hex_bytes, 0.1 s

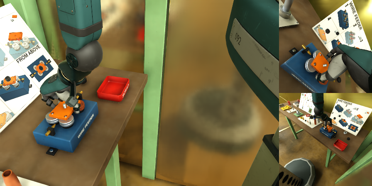R -213 442 508, 7 97 22, -96 0 29, 41, tips 15 8 124, 15 85 125, 7 43 74. Base. Camera 523, 0 61 79, 100 0 0

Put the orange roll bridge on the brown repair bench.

800800800800800800A76800800800800800800800800800800800800
